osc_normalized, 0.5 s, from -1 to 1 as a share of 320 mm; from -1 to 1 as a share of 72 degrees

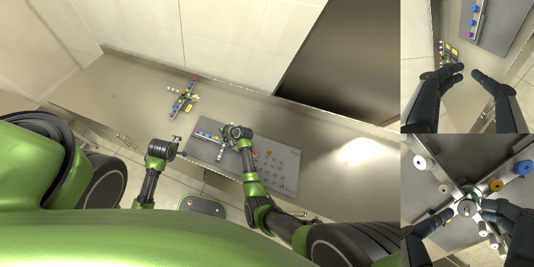R 539 -44 82, 6 4 -100, -66 -75 -7, 44, tips 0 -31 129, 12 30 131, -12 30 130. L 394 220 212, 77 0 -64, -64 0 -77, 13, tips 0 16 145, 12 -14 146, -12 -14 146. Base. Camera 95 16 941, 46 12 -88, 24 -97 0

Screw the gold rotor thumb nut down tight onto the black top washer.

[-0.001, 0.000, 0.139, 0.000, 0.000, 0.000, 0.31, 0.000, 0.000, 0.000, 0.000, 0.000, 0.000, 0.000, 0.000, 0.000, 0.000, 0.000, 0.000, 0.000, 0.000, 0.000, 0.79, 0.000, 0.000, 0.000, 0.000, 0.000, 0.000, 0.000, 0.000, 0.000, 0.000, 0.000, 0.000]
